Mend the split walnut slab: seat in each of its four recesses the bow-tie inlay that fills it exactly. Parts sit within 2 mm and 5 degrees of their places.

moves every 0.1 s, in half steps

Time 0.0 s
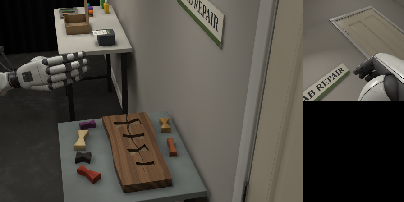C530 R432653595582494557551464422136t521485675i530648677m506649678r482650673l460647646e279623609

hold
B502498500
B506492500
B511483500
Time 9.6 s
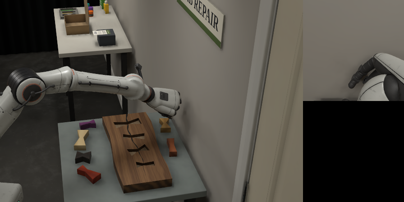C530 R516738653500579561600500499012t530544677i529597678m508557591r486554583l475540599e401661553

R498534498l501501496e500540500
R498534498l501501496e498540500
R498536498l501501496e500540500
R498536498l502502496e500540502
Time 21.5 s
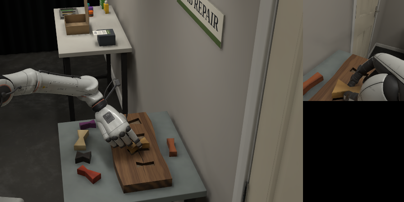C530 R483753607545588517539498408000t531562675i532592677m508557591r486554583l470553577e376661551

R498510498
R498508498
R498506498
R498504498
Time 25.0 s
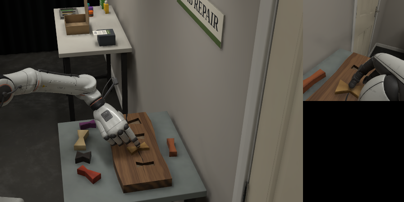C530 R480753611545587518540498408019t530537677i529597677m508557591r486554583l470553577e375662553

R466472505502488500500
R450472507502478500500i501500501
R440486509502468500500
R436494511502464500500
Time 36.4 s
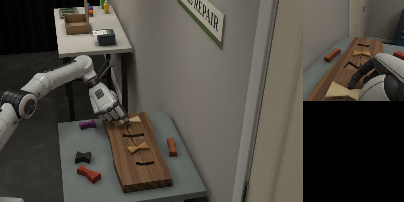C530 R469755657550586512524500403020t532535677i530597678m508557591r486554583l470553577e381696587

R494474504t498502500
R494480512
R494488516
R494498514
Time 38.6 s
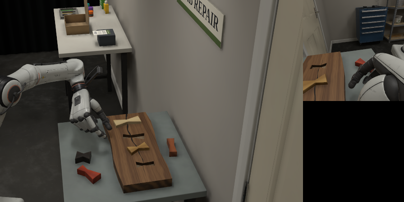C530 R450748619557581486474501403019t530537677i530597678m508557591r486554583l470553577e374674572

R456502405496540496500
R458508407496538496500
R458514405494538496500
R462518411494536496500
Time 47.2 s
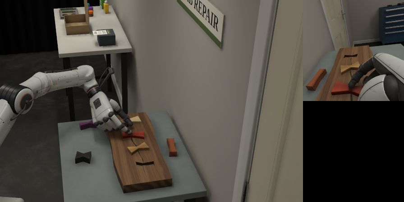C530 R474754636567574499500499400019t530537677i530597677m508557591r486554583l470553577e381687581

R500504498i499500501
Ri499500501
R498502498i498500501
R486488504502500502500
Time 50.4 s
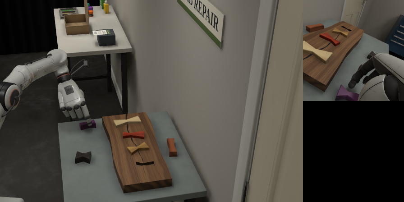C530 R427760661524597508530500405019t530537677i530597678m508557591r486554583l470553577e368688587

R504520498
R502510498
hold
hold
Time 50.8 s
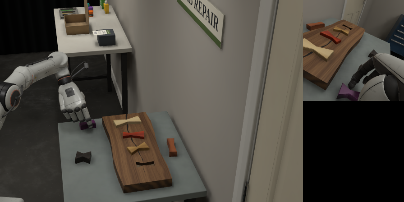C530 R427762661524597508530500405019t530537677i530597678m508557591r486554583l470553577e368689587

hold
Rt499511500i500493501
Rt499517499i501485496
Rt499518499i501485496
Rt501518498i500485496
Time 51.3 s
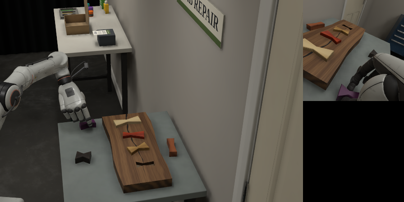C530 R427762661524597508530500405000t529551677i531584675m508557591r486554583l470553577e368689587

Rt502517497i499486495
Rt502524493
Rt502528490
Rt502529489
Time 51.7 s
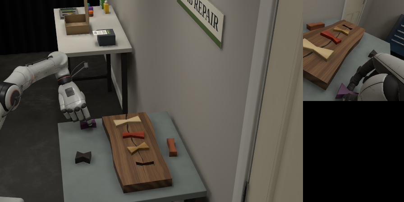C530 R427762661524597508530500405000t529557677i531585676m508557591r486554583l470553577e368688587

Rt503528489
Rt503528488
hold
hold
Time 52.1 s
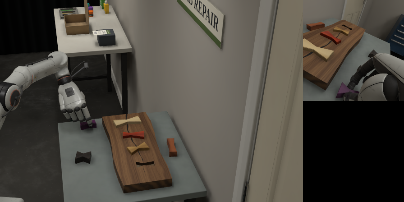C530 R427762661524597508530500405000t530560676i531588677m508557591r486554583l470553577e368688587

R510480488500494500500
R518462480500486500500
R522456476500476500500
R522464474500468500500
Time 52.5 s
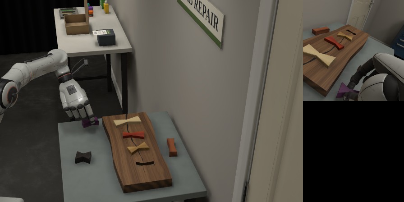C530 R430756658523597510540500408000t529561676i531589677m508557591r486554583l470553577e368681582

R525468472500464498500
R525470470500462498500
R527472468500462500500
R529476467500462500500
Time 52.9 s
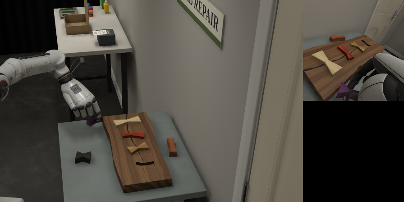C530 R436750652519597517565500424000t529561676i531589677m508557591r486554583l470553577e365668568

R529480467500464500500
R531484465500464498500
R531488463500462498500
R531492463500464500500
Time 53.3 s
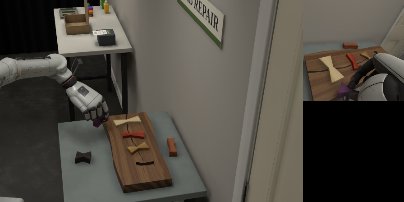C530 R443748645514597522584500446000t529561676i531589677m508557591r486554583l470553577e364659554

R533492463500464500500
R533494465500464498500
R533496463500462498500
R533496463500462498500
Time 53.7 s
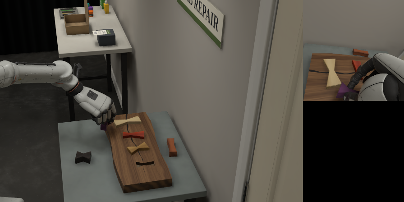C530 R450747638507597524596500472000t529561676i531589677m508557591r486554583l470553577e362655542

R535496463500464500500
R535496465500464500500
R535496465500464500500
R533496463500464498500
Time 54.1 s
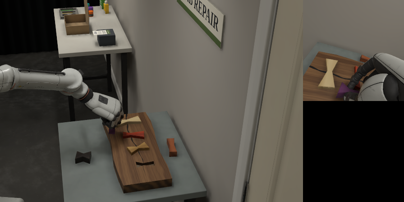C530 R457747631499597525600501500000t529561676i531589677m508557591r486554583l470553577e362653535

R531498465502466498500
R531496467502466500500
R529496469500468500500
R530496471500472500500
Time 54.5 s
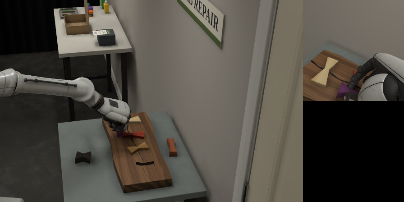C530 R464747624493597524596500527000t529561676i531589677m508557591r486554583l470553577e364652531

R530498471500472500500
R528498472500470500500
R525498470500470500500
R527498470502468500500
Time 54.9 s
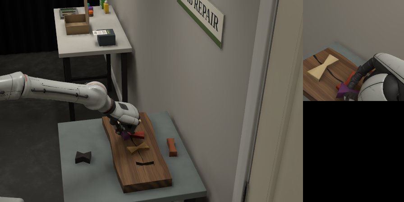C530 R470747619488597522588501547000t529561676i531589677m508557591r486554583l470553577e369653531

R531498467502464500500
R533498467500464500500
R531496467500462500500
R531498467500462500500
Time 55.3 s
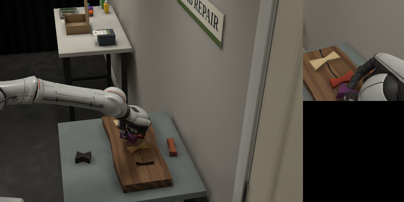C530 R477746612482597518571500570000t529561676i531589677m508557591r486554583l470553577e379657531

R531498465500462500500
R531498465500462502500
R531498465500464502500
R531500467500464500500
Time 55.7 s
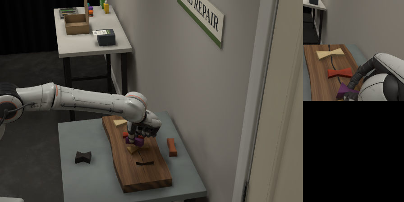C530 R484746605478597512549500587000t529561676i531589677m508557591r486554583l470553577e392663532

R531500467500462500500
R529498467500462502500
R529498467500464502500
R529498467500464502500
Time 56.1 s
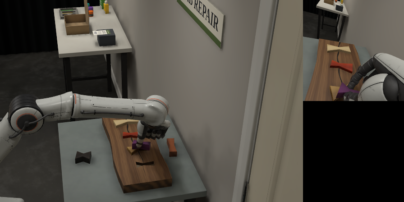C530 R492746598476597506521499598000t529561676i531589677m508557591r486554583l470553577e406674532

R529500467498464502500
R527500470498466502500
R525500472498472502500
R516498480500484502500
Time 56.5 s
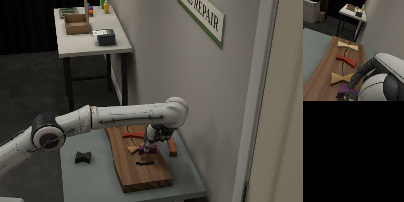C530 R499745591475597499496500600000t529561676i531589677m508557591r486554583l470553577e421692534

hold
R496498498
R496500500498500500500
R498500498
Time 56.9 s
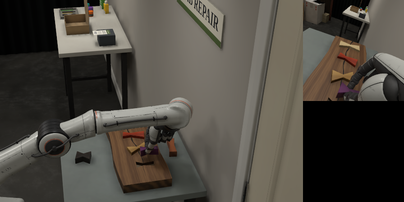C530 R499746590474597499494500600000t529561676i531589677m508557591r486554583l470553577e423696534

hold
R494500486502500500500
R486504472504498502500
R483510462506496502500
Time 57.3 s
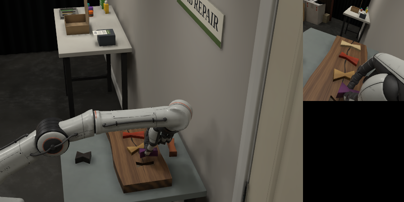C530 R498746587474597500493499600000t529561676i531589677m508557591r486554583l470553577e422693532

R483516462
R488518472502498502500
R492516488
R498514498
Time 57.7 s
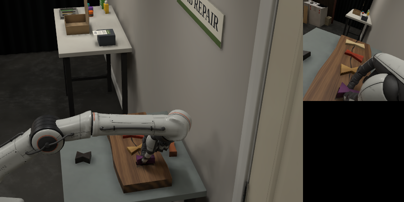C530 R496750582473596502492496600000t529561676i531589677m508557591r486554583l470553577e420689529

R498510500
R498508498
R498506498
R498506498
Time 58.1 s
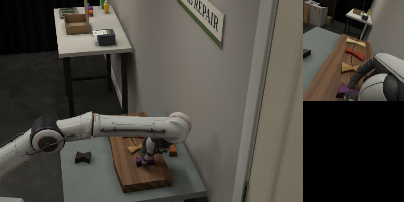C530 R496753582473596501491496600000t530561676i531589677m508557591r486554583l470553577e420690529

R498508498
R500508498
hold
hold
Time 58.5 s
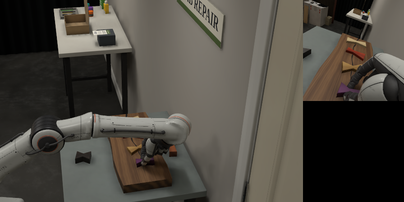C530 R496754582473596501491496600000t530561676i532589677m508557591r486554583l470553577e420690529

R498494500
R498486500
R500488498502502500500
hold
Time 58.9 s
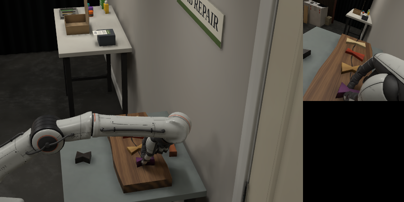C530 R496752582473596502492496600000t530561676i531589677m508557591r486554583l470553577e420689529

R502496498
R502498500
R500498502
R498498504
